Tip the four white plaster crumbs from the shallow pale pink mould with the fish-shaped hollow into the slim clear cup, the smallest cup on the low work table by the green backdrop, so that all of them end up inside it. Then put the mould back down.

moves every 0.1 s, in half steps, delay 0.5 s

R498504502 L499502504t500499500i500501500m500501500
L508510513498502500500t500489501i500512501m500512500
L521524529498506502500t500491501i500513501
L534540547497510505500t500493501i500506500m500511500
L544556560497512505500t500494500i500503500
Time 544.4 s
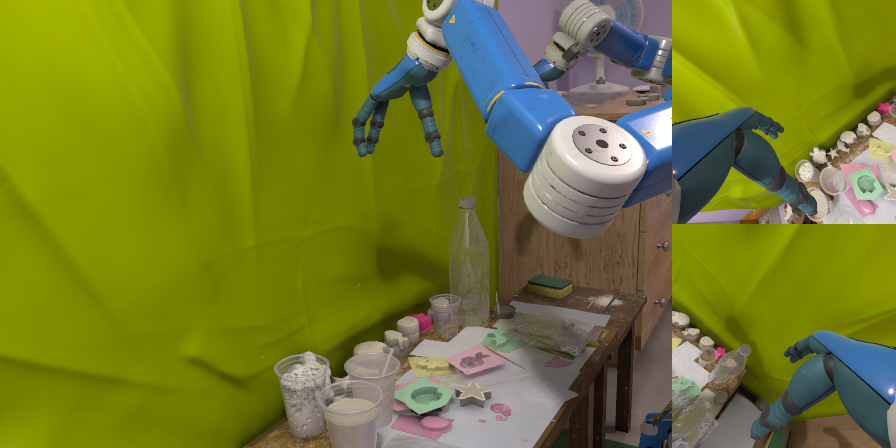C515 R592547597500600500418500557096t515488623i521606624m504606625e671523638 L521539502500600499582500443096t515512623i521394624m504394625e559538425

L551568563497512505500t500494501i500503501m500501500
L551574563497512505500t500486501i500509501m500503500
L548580559495512505500t500496500i500503500m500502500
L544584558497512505500t500492500i500505500m500504500
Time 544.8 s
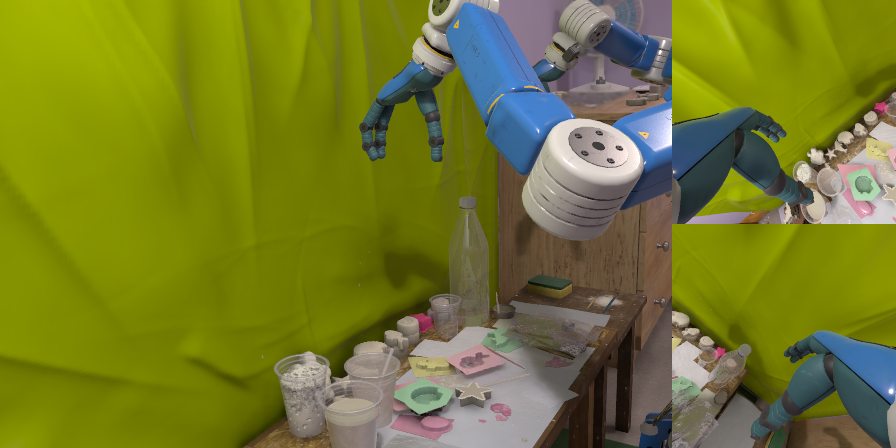C515 R592547597500600501418500557096t515488623i521606624m504606625e671523638 L524541506498600499580500441082t515503624i521406625m504405625e558539425

L541590554497512505500t500506499i500496499m500499500
L540592550497512505500
L538592547497512505500
L536596545497512505500i500498500
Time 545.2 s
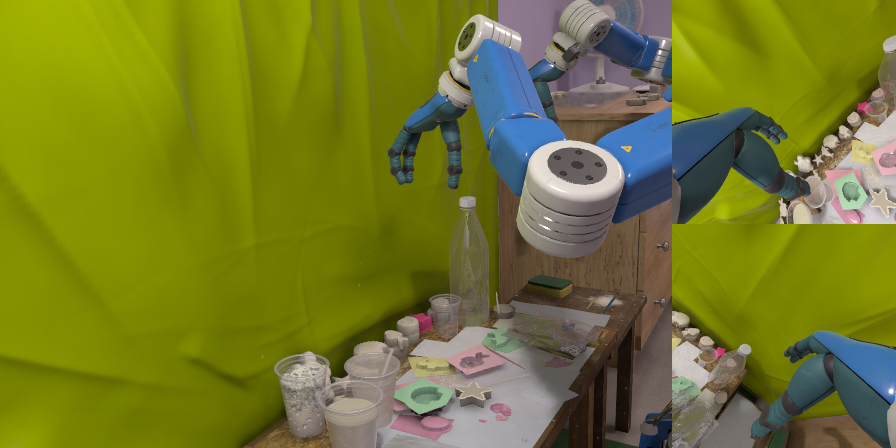C515 R592547597500600501418500557096t515488623i521606624m504606625e671523638 L534555518494600496575501434067t515493625i521412626m504409625e557545430

L533598541497512505500
L531600540497512505500
L528602536497512505500
L526604534497512505500
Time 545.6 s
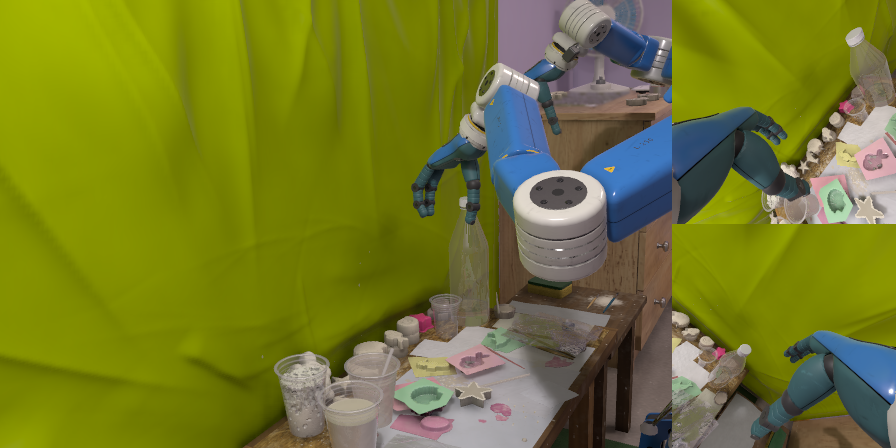C515 R592547597500600501418500557096t515488623i521606624m504606625e671523638 L543573528490599493569502428072t515496625i521410625m504409625e557554436

L523602529497512505500
L522606525495512505500
L517602519497512505500
L511592516497510505500
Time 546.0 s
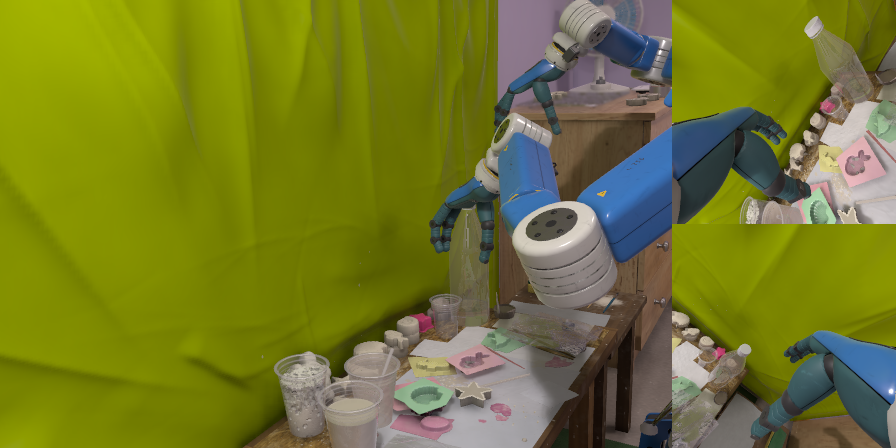C515 R592547597500600501418500557096t515488623i521606624m504606625e671523638 L549592536486599492563502422074t515498624i521408625m504408625e560565441

L508582511498508502500
L505566507
L501552504
L500536502500500500500
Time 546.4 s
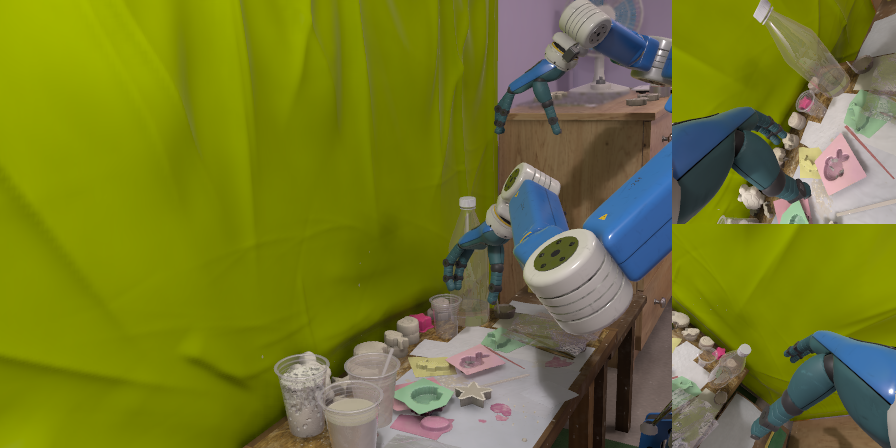C515 R592547597500600500418500557096t515488623i521606624m504606625e671523638 L554613541482598490556501417074t515498624i521408625m504408625e565574444

L498524502e503500493
hold
hold
hold
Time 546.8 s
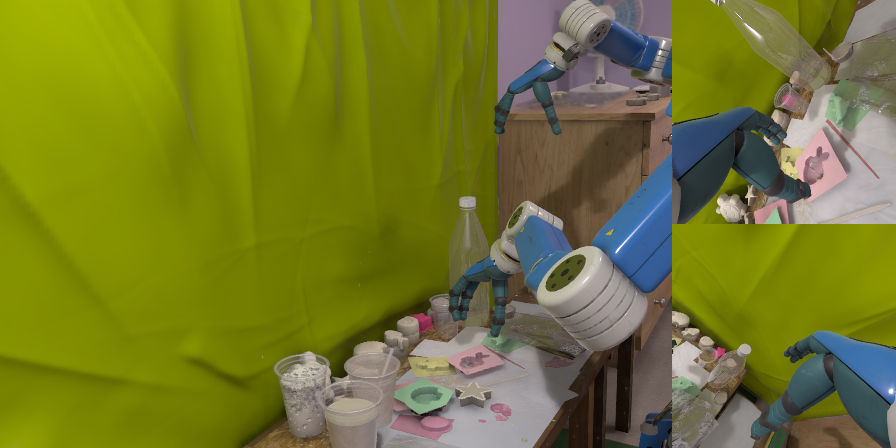C515 R592547597500600500418500557096t515488623i521606624m504606625e671523638 L556628543480597490552502415074t515498624i521408625m504408625e570580445

hold
hold
L498504500
L496506501
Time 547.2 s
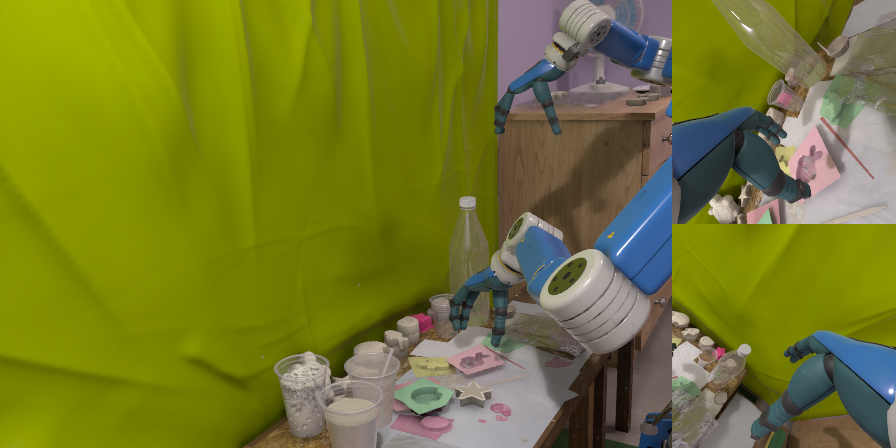C515 R592547597500600500418500557096t515488623i521606624m504606625e671523638 L556631544480597490552502415074t515498624i521408625m504408625e571581446

hold
L498504502
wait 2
L498508500t500507500i500494500m500493500
L498512500t500509500i500492500m500491500
L498520500i500493500
L498528500500502500500
L500534500t500501500
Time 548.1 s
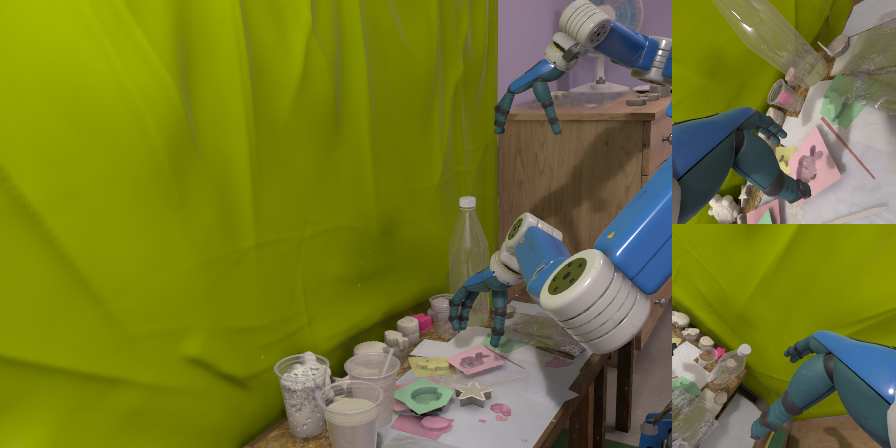C515 R592547597500600500418500557096t515488623i521606624m504606625e671523638 L555632544480597490552502415074t515498624i521408625m504408625e571581446

L500538500
L500536502
L498532502
L498528500
